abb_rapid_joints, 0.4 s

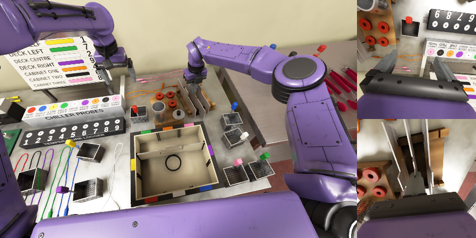R joints 103 17 60 62 88 88 -4, 625 -132 93, 0 0 -100, 27 -96 0, 2. L joints 139 2 13 75 11 -78 35, 591 180 217, 0 0 -100, 0 100 0, 94. Torso joints 699. Base. Head -6 57. Camera 120 -7 621, 54 -5 -84, -10 -100 0
T_ROB_R: MoveAbsJ [102.9,17.1,59.7,61.5,88.5,87.8,-4.0], vmax, fine, tool0;
T_ROB_R: g_MoveTo 2.0;
T_ROB_L: MoveAbsJ [139.3,1.7,13.1,74.7,11.2,-77.9,35.4], vmax, fine, tool0;
T_ROB_L: g_MoveTo 94.0;
Set_torso [699.0];
Set_base [0.0,0.0,0.0];
Set_head [-5.7,57.3];

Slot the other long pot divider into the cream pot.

T_ROB_R: MoveAbsJ [105.0,17.4,59.8,62.0,88.7,89.8,-4.8], vmax, fine, tool0;
T_ROB_R: g_MoveTo 0.1;
T_ROB_L: MoveAbsJ [139.5,1.8,13.1,75.0,11.2,-77.7,35.4], vmax, fine, tool0;
Set_base [0.1,0.0,0.0];
Set_head [-5.8,57.2];
